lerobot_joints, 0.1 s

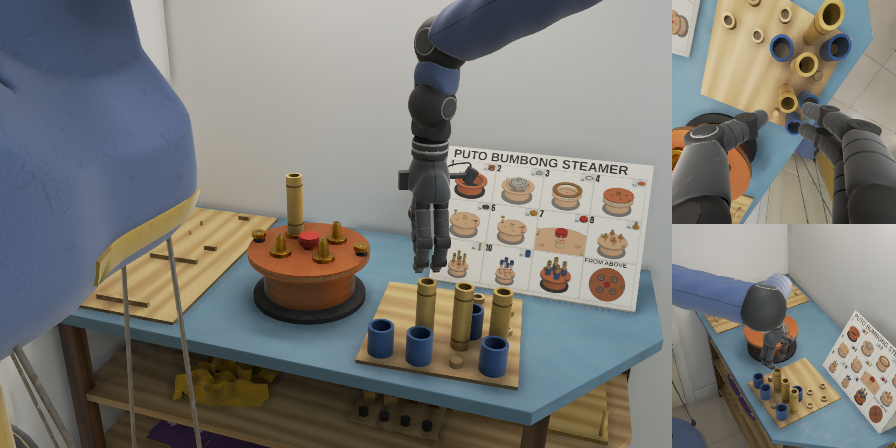R joints 96 50 -123 118 -63 -10 -56, 604 -310 186, -1 -1 -100, -86 -51 1, 42, tips 0 -32 176, 15 32 178, -15 32 178. Torso joints 904. Base. Camera -397 -613 696, 83 39 -40, 43 -90 0
{"j1.pos": 95.7, "j2.pos": 50.3, "j3.pos": -123.4, "j4.pos": 118.3, "j5.pos": -63.2, "j6.pos": -10.0, "j7.pos": -55.8, "grip.pos": 27, "thumb_x.pos": 0.0, "thumb_y.pos": -32.5, "thumb_z.pos": 176.2, "index_x.pos": 15.2, "index_y.pos": 31.7, "index_z.pos": 177.9, "middle_x.pos": -15.2, "middle_y.pos": 31.8, "middle_z.pos": 177.5, "t1.pos": 904.5, "forward.pos": 0.0, "left.pos": 0.0, "turn_left.pos": 0.0}

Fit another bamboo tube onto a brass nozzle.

{"j1.pos": 93.0, "j2.pos": 50.9, "j3.pos": -122.3, "j4.pos": 117.2, "j5.pos": -63.1, "j6.pos": -11.7, "j7.pos": -57.4, "grip.pos": 27, "thumb_x.pos": 0.0, "thumb_y.pos": -32.2, "thumb_z.pos": 176.2, "index_x.pos": 15.2, "index_y.pos": 31.8, "index_z.pos": 177.8, "middle_x.pos": -15.2, "middle_y.pos": 31.8, "middle_z.pos": 177.5, "t1.pos": 906.6, "forward.pos": 0.0, "left.pos": -0.1, "turn_left.pos": 0.0}
